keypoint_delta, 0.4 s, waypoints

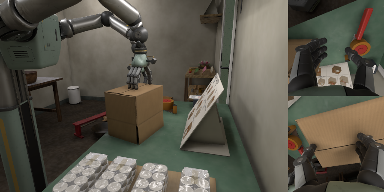R -17 188 933, 0 100 0, -65 0 -76, 109, tips 0 -64 145, 23 62 146, 0 62 147, -23 64 146. L -24 249 1178, 7 100 -6, 63 1 78, 48, tips 0 34 145, 23 -32 147, 0 -32 147, -23 -32 147. Base. Camera 427, -1 26 97, 100 3 0

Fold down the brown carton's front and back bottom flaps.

R500504500504499503497501498t500499500i500501500m500502500r500491502 L560563574490501517485502510t500500499i500499500m500500501r500501499 B500500500
